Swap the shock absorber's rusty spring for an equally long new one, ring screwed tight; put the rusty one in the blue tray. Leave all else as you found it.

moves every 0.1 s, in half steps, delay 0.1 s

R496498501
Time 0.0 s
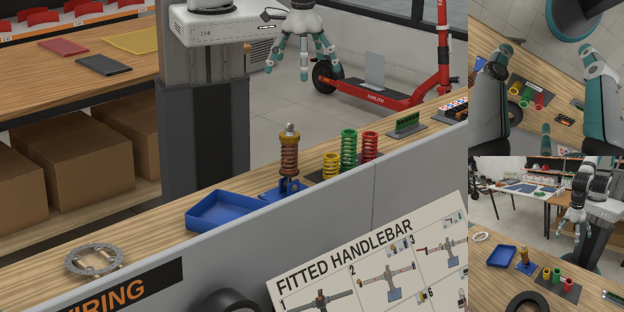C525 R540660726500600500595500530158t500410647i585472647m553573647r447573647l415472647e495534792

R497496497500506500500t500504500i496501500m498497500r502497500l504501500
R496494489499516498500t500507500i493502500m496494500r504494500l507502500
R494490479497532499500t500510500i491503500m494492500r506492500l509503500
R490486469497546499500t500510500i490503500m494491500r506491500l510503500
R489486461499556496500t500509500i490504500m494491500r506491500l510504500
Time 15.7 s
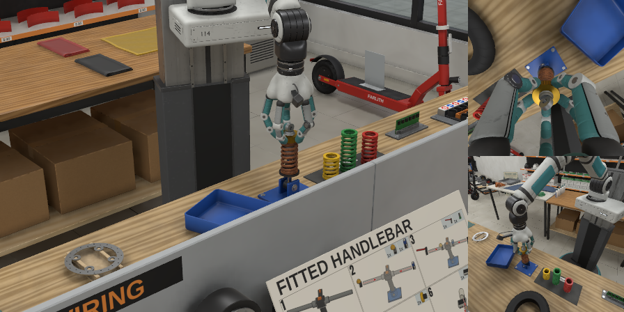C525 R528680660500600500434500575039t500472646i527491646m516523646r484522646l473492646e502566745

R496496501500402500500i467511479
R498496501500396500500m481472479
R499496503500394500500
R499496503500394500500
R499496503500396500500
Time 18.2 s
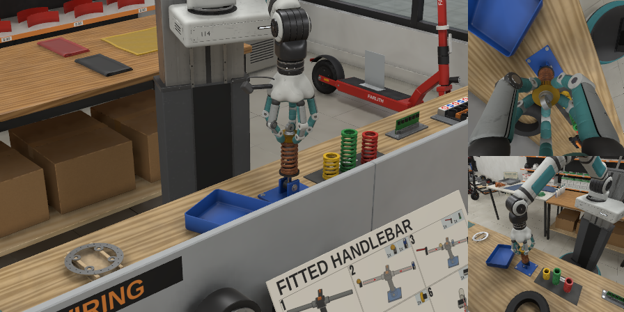C525 R528679660500600500565500576039t500472646i527491646m516523646r484522646l474492646e502566745

R496496501500416500500
R496496501500456500500
hold
hold
hold
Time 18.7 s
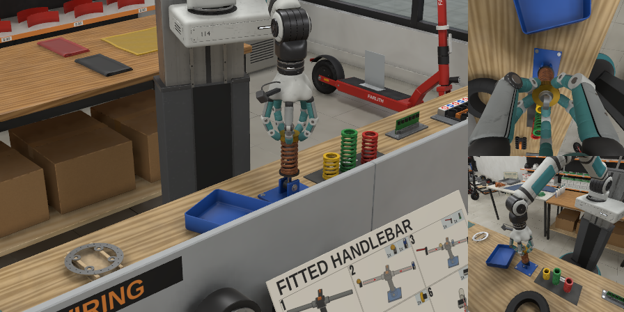C525 R528679660500600500512500599039t500472646i527491646m516523646r484522646l474492646e502566745

hold
R496494501m484470479
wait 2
Rt500515493i481507490m490482490r512483490l521504490
R496494501500502500500t500501499i498501499m499498499r501498499l502500499
R496494501500504500500t500499500i501500500m500501500r500501500l499500500
R496494501500504500500
R496496501500508500500t500500499m500500499r500500499
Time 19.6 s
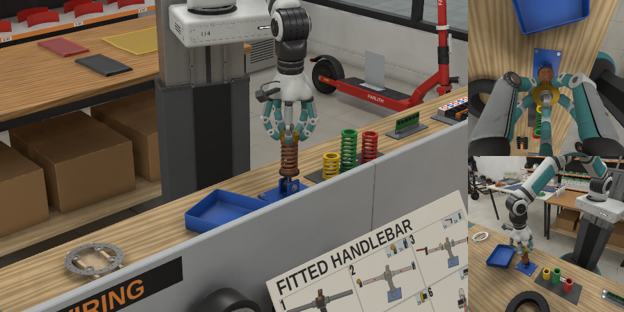C525 R528679660500600500514500599043t500470647i528490646m517524646r483524647l471492647e502566745

R496496501499518498500t500499500i500500499m501500500l500499500
R496498501499550498500t500496499i504499499m503503499r498502499l497498499
R496498501500584500500t500493500i507498500m504506500r495506500l494496499
R498498501500600500500t500495500m503505500r494506500
R498498501500604500500i504499501l496498500
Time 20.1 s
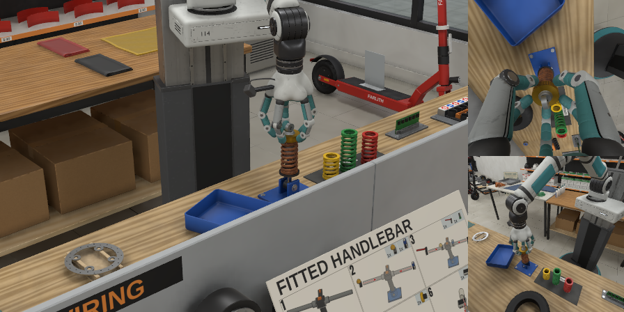C525 R528679660500600500557500582053t500465646i533489646m520528646r480527646l467490646e501566745

R499498503500604500500r499501500
R499498503500604500500
R499498503500604500500
R496498501502604499500
R496498501502602499500
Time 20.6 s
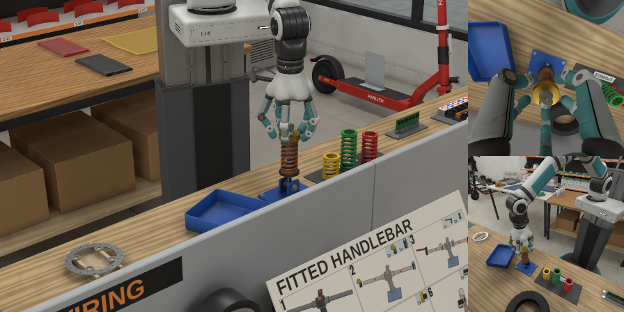C525 R528679660500600500600500497057t500464646i535488647m521529646r478530646l465488646e502566745

R496498501500602500500
R499498503500604500500
R499498503500604500500
R498498501500602500500
R496498501500602500500
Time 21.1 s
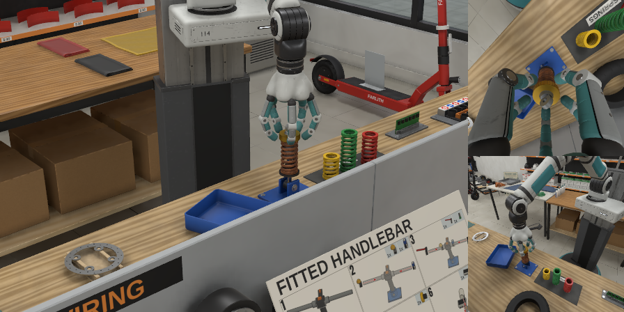C525 R528679660500600500553500415057t500464646i535488647m521529646r478530646l465488646e502566745

R497498503500604500500
R497498503500604500500
R498498501499604498500
R498498501499604498500
R498498501500602500500
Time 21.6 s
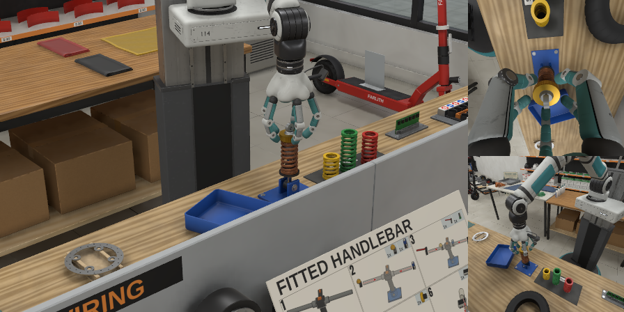C525 R528679660500600500459500409057t500464646i535488647m521529646r478530646l465488646e502566745

R498498501500602500500
R499498503500604500500
R497498503500604500500
R496498501500602500500
R496498501500602500500
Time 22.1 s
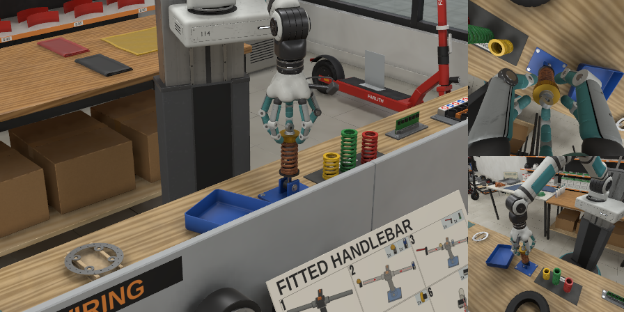C525 R528679660500600500401500483057t500464646i535488647m521529646r478530646l465488646e502566745

R498498501500604500500
R498498501500604500500
R499498503500602500500
R497498503500572500500
R496498501500530500500
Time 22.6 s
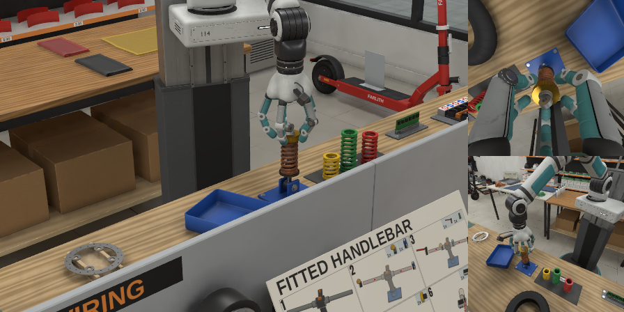C525 R528679660500600500429500570057t500464646i535488647m521529646r478530646l465488646e502566745

R498498501
hold
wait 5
Rt500502500i498501500m500499500r501499500l501501500
Rt500504500i495502500m498497500r503497500l504501500
hold
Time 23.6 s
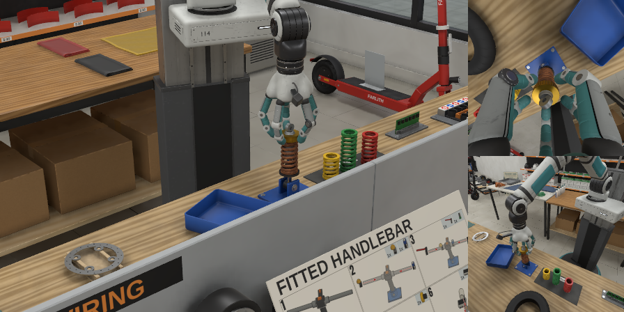C525 R528679660500600500434500575056t500465646i535489647m521529646r479529646l465489646e502566745

Rt500504500i495502500m498497500r503497500l504501500
Rt500504500i495502500m498497500r502496500l504501500
Rt500504500i495502500m498497500r502496500l504502500
Rt500504500i495501500m498497500r502496500
Rt500499500i500500499m498497500r503496500l504502500
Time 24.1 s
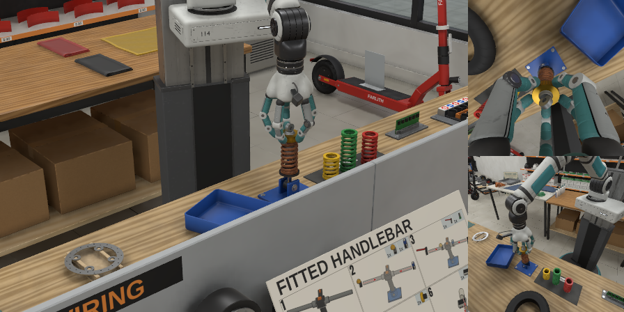C525 R528679660500600500434500575045t500470646i528491647m518525646r482525646l471490646e502566745

Ri500500499m498497500r500501500l499500500
Rt500502499i496501498m499499499r502498499l502501499
R499500503t500513495i481506492m491488493r510486492l515505493
Rt500522490i470510484m484478485r517476484l528509485
R499498503500488500500t500526486i465511477m480473479r521471478l533511479
R499498503500448500500i465510478r520472479
R497498503500410500500t500524487m481473480l531511480
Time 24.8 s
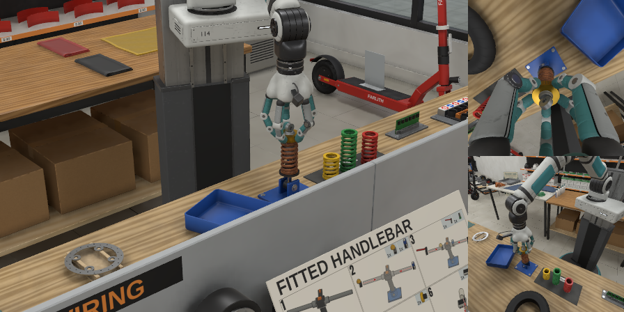C525 R528679660500600500431500572039t500472646i527493646m516522645r484523646l474491646e502566745

R497496503500396500500
R497496503500396500500
R497496503499396498500
R497496503500394500500
R497496503500394500500
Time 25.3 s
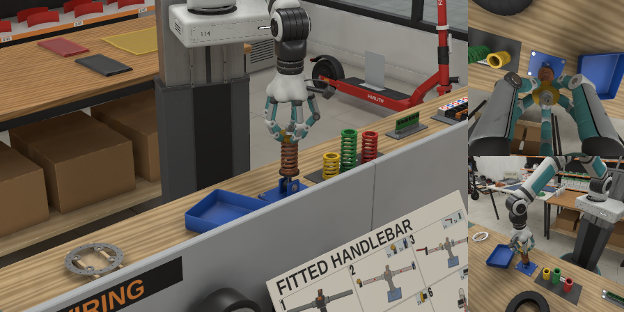C525 R528679660500600500401500488039t500472646i527493646m516522645r484523646l474491645e502566745

R497496503500396500500
R497496503500396500500
R497496503500394500500i465509478l530512481
R497496503500394500500
R497496503500396500500
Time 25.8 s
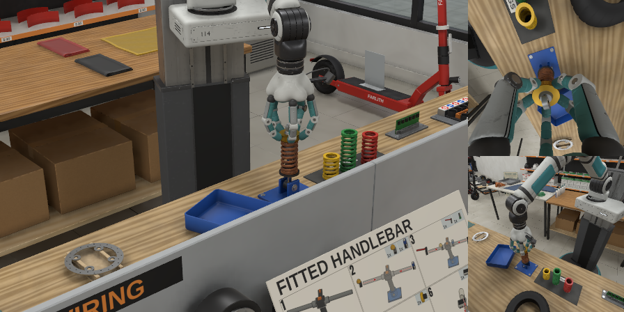C525 R528679660500600500465500406039t500473646i527493646m516522645r484523646l474491645e502566745

R497496503500396500500
R497496503500394500500
R497496503500394500500
R496496501500396500500
R496496501500396500500
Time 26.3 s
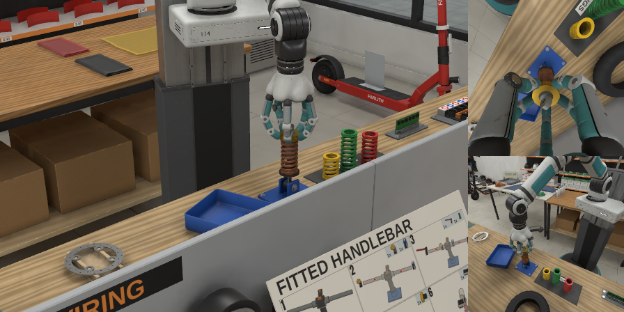C525 R528679660500600500552500414039t500473646i526493646m516522645r484523646l473492645e502566745

R496496501500394500500
R496496501500394500500
R497496503500396500500i465508478m482473481l530513480
R497496503500396500500
R499496503500394500500
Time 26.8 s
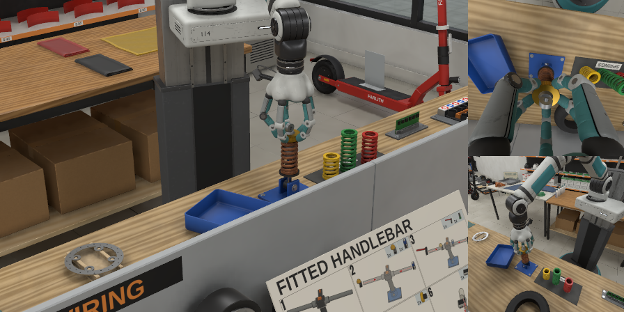C525 R528679660500600500600500497039t500473646i526493646m516522645r484523646l473491645e502566745

R499496503500394500500
R497496503499396498500
R496496501499396498500
R499496503500394500500
R499496503500400500500
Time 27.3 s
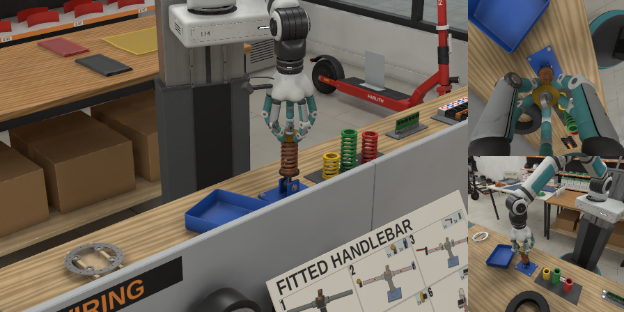C525 R528679660500600500557500582039t500473646i526492646m516522645r484523646l473492645e501565745

R499498503500436500500
R497498503500476500500
hold
hold
Rt500520490i471507483m485478486r515476485l525511485
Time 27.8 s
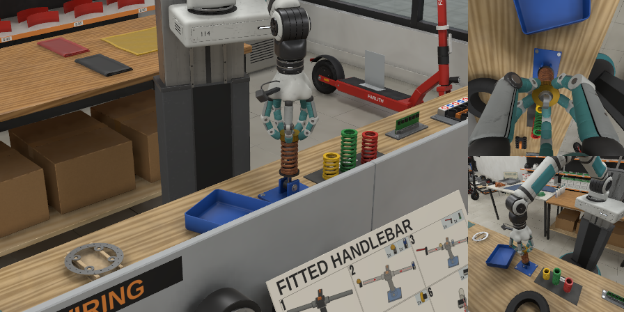C525 R528679660500600500512500599039t500472646i526492646m516522645r484523646l473492645e502566745

R499498503500502500500t500508497i488503495m494491496r506490496l510504496
R499498503500504500500t500499500i500500501m500500501r500500501l500500501
R497498503500506500500i501500500m500501500r500501500l499500500
R496498501500508500500t500500499
R498500501500518500500t500500499i500500499m500501499r500500499l500500499
R498500501500552500500t500498499i502500499m501502499r499501499l498500499
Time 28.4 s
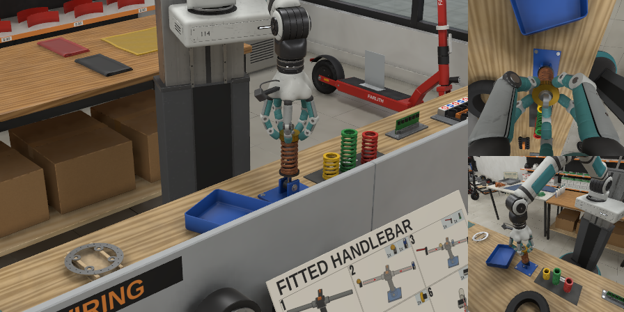C525 R528679660500600500517500599044t500470646i529491647m518524646r483525647l471491646e502566745

R497498503499586498500t500494500i506498500m503505500r496504500l494498500
R497498503499600498500t500493501i507498500m504506501r494505500
R498496501500604500500t500495501i505498500m503504501r496504500
R498498501500604500500t500498500i502499500r498502500
R498498501500602500500
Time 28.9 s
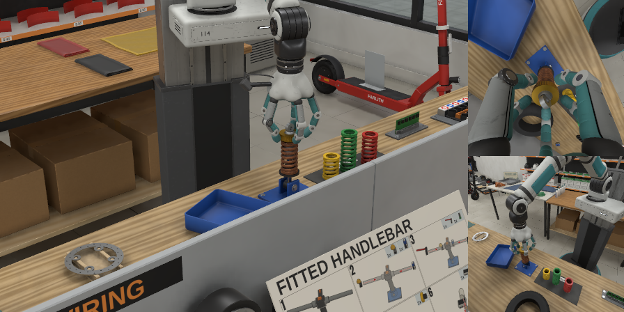C525 R528679660500600500585500553057t500463647i535489646m521529646r479530646l466489646e502565745

R498498501500602500500t500501500
R498498501500604500500
R496498501500604500500
R497498503500604500500
R499498503499604498500
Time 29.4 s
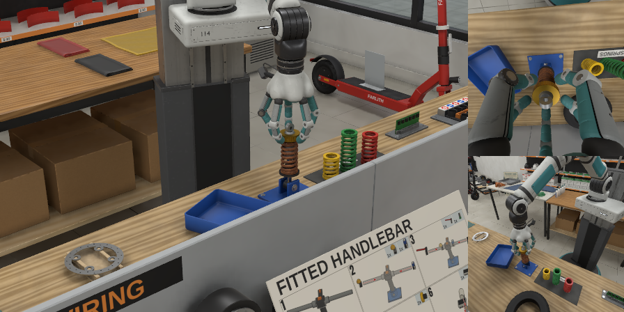C525 R528679660500600500591500459056t500464646i535489646m521529646r479530646l465489646e502566745

R498498501499602498500
R496498501500602500500
R496498501502604499500
R498498501500604500500
R498498501500604500500
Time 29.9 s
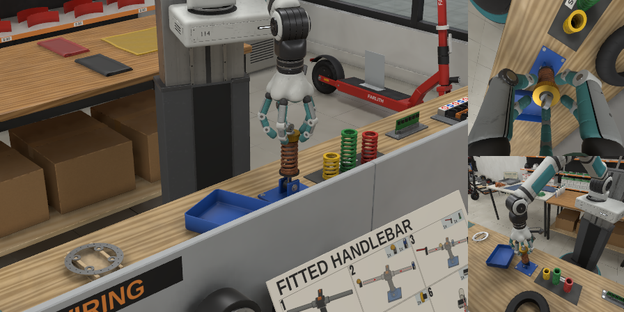C525 R528679660500600500517500401056t500464646i535489646m521529646r479530646l465489646e502566745

R499498503499602498500
R497498503499602498500
R496496501500604500500
R498496501500604500500
R498498501500604500500
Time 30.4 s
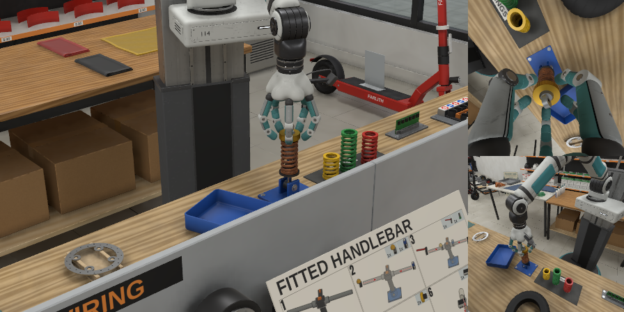C525 R528679660500600500427500431056t500464646i535489646m521529646r479530646l465489646e502566745

R499498503500602500500
R497498503500602500500
R496498501500604500500
R498498501500604500500
R498498501499602498500
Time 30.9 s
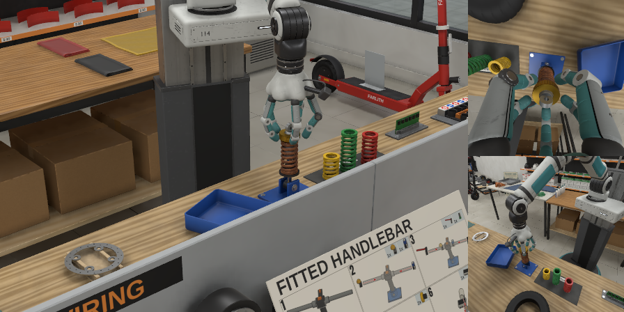C525 R528679660500600500403500523056t500464646i535489646m521529646r479530646l465489646e502566745

R499498503499602498500
R497498503500572500500
R496498501500530500500
R498498501
hold
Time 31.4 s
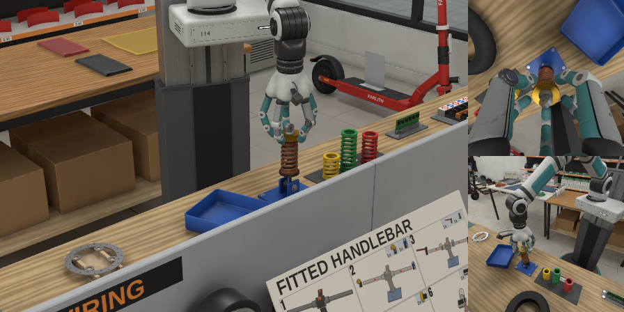C525 R528679660500600500434500575056t500464646i535489646m521529646r479530646l465489646e501566745

hold
Rt500504500i496501500m498497500r502497500l503500500
Rt500505500m497497500l504501500
Ri495501500m497497500
Rt500505500i495501500m497496500r502497500l504501500
Rt500505500i496501500r502497500l504501500
Ri496501500m498496500r502497500
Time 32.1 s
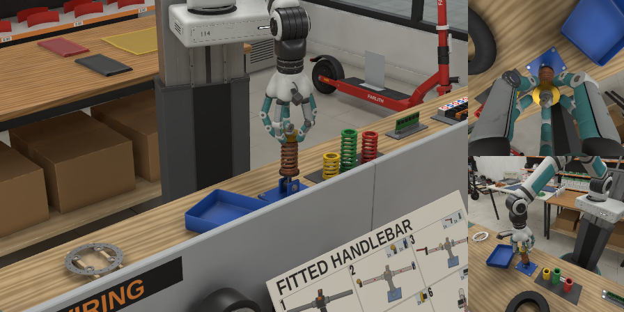C525 R528679660500600500434500575048t500469646i530490646m518526646r481527646l469490646e502566745

Rt500499500i498501500m499499500r502497500l504501500
Ri500500499m501500500r502497501l504501501
Rr499501500l501500500
Rt500510497i489504496m493491496r506492496l509503496
Rt500520492i476508488m485480488r513481488l521507488
Rt500527486i465511479m479471479r520472480l532511479
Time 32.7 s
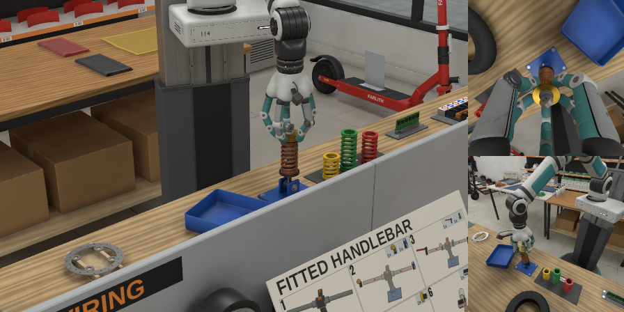C525 R528679660500600500434500575042t500471647i528491646m517523646r483524646l473491646e502566745

R496498501500468500500m479471478r520473479
R497496503500426500500r520474480
R497496503500402500500m480472479
R497496503500396500500i467509479r521475480
R496496501500394500500
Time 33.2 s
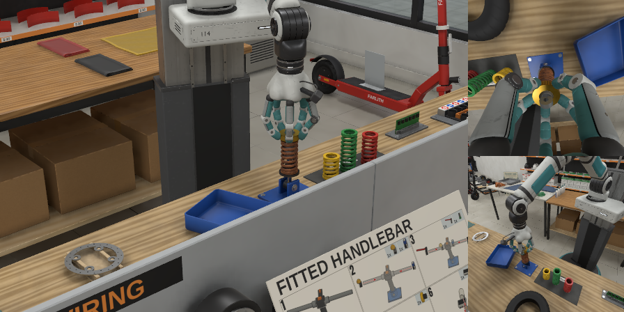C525 R528679660500600500404500528040t500473646i527492646m516523646r483522645l474491645e502566745

R496496501500394500500
R496496501500396500500
R496496501500396500500
R496496501500394500500
R498496501500394500500
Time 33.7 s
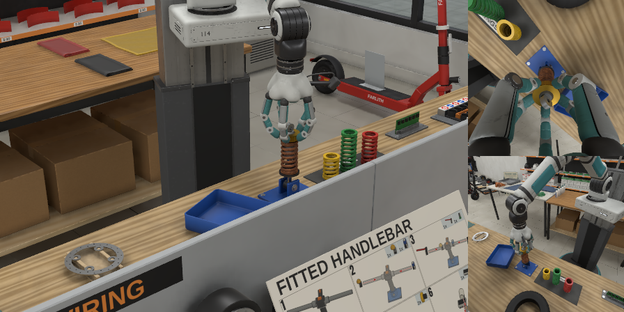C525 R528679660500600500425500434040t500473646i527492646m516523646r483522645l474491645e502566745

R498496501500396500500i466508479r522475480l530511480
R499496503500396500500
R499496503500394500500
R499496503500394500500
R499496503500396500500
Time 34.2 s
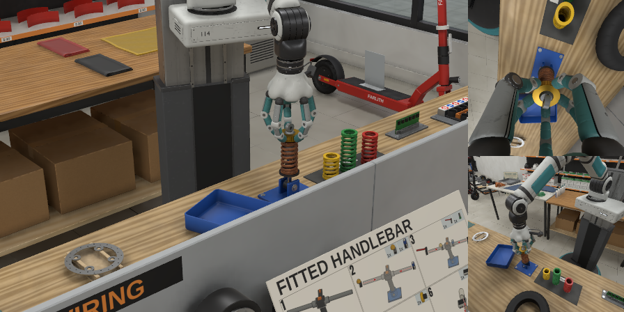C525 R528679660500600500514500401040t500473646i527492646m516523646r483522646l474492645e502566745

R499496503500396500500
R499496503500394500500
R499496503500394500500
R499496503499396498500
R499496503499396498500
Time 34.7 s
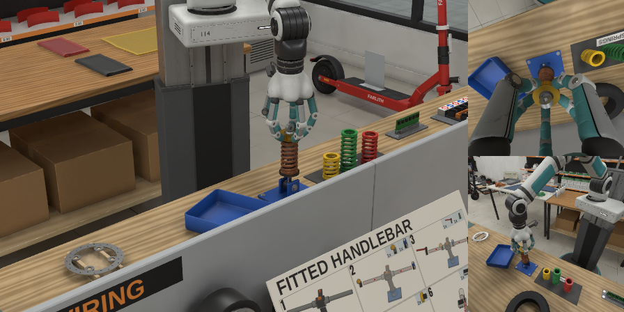C525 R528679660500600500591500458040t500473646i527492646m516523646r483522646l474492645e502566745

R499496503500394500500t500525486i466507479r522476481l530511481
R499496503498394501500
R497496503500396500500
R497496503500396500500
R497496503500394500500
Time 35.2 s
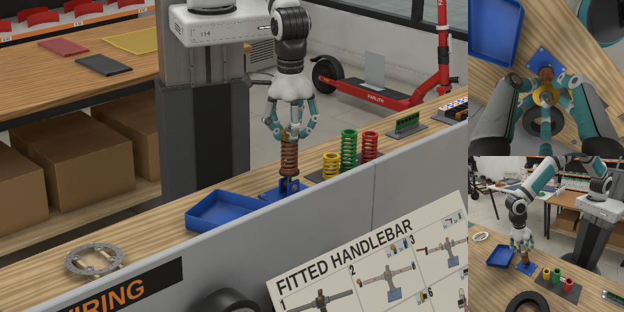C525 R528679660500600500585500553040t500473646i527492646m516523646r483522646l474492645e502566745

R497496503500394500500
R497496503500396500500
R497496503499416498500
R497496503499456498500
R497496503500488500500
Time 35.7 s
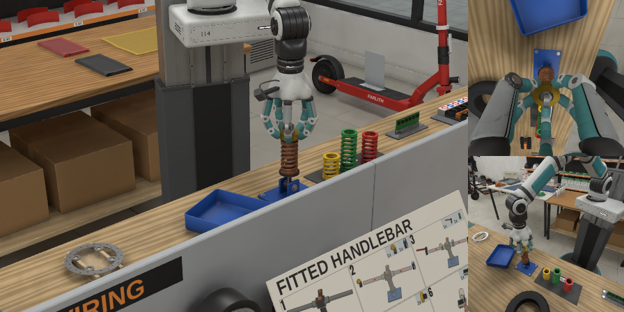C525 R528679660500600500513500599040t500473646i527492646m516523646r483522646l474492645e502565745

hold
hold
Rt500514493i480504490m488483490r513486491l518506491
R497496503500504500500t500501499i498501499m499498499r501498499l502501499
Rt500499500i501500500m500501500r500501500l499500500
R496498501500506500500m500501500
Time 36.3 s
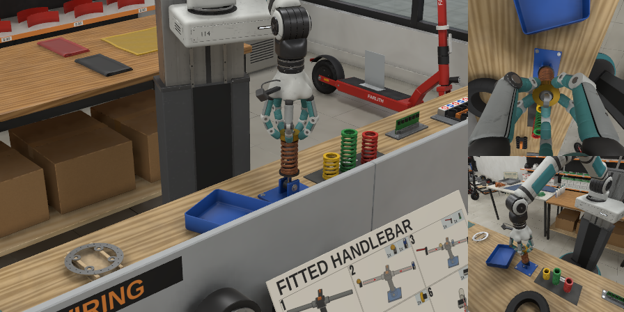C525 R529678660500600500512500599042t500471647i528491646m517523646r483523646l473491646e502565745

R496498501500510500500t500500499r500501500
R496498501500518500500i500500499m500501500l500500499
R497498503500550500500t500496500i504499500m502503500r498503500l497499500
R497498503499586498500t500493500i507498500m504506500r495506500l493497500
R496498501499600498500t500493500r496505500l492497500
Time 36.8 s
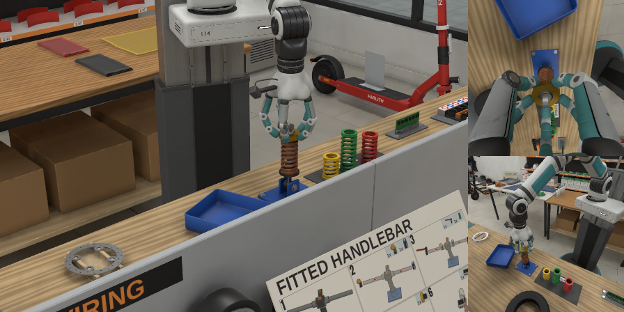C525 R528678660500600500541500591048t500468646i530490646m519525647r482526646l470491646e502565745

R498498501500604500500t500497500i503499500m502503500l495498500
R498498501502604499500l498499500
R498498501500602500500
R496498501500604500500
R499498503500604500500
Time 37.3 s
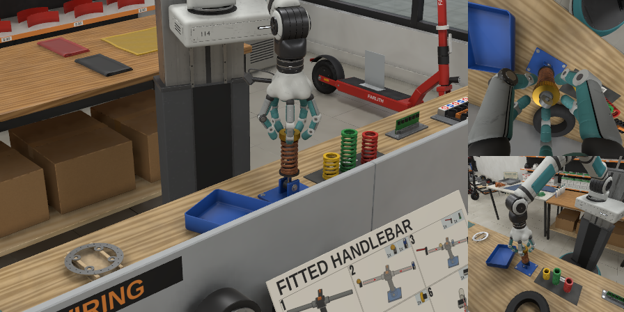C525 R528678660500600500598500517057t500463646i535489646m522529647r478530646l464488646e502565745

R498498501500602500500
R498498501499602498500
R497498503499604498500
R497498503500604500500
R498498501500604500500
